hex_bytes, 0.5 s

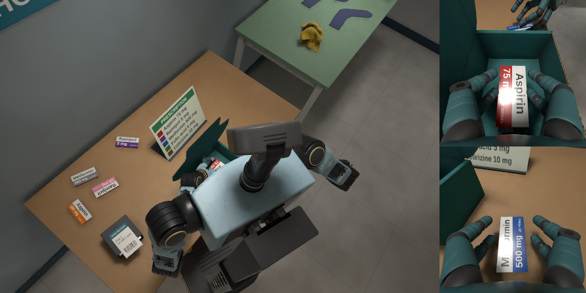R 278 1263 725, -75 59 29, 36 0 93, 63, tips 19 -40 131, 19 40 131, -19 39 131, -19 -39 131. L 116 1236 562, 47 64 60, 79 0 -62, 47, tips 19 32 131, 19 -31 131, -19 -32 131, -19 32 131. Base. Camera 2105, 10 88 47, 99 -11 0

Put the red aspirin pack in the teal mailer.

7B77FB85B8008008006D88008008008008008008008008008008008007AF7FC84A80080080093C800800800800800800800800800800800800800800800
